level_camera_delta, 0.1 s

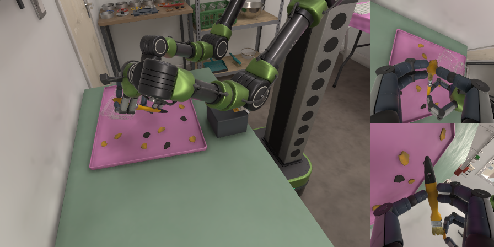R -139 476 642, 21 50 -84, 71 -67 -22, 15, tips 0 -17 129, 12 16 130, -12 15 130. L -224 380 571, -59 75 30, -21 -50 84, 12, tips 0 15 128, 12 -14 131, -12 -15 131. Base. Camera 1411, -5 64 77, 100 7 0

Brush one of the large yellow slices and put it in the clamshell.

R488494493500499500485t500512494i500488493m500490495 L500500500500500500488t500495498i500505497m500505498 B500500500
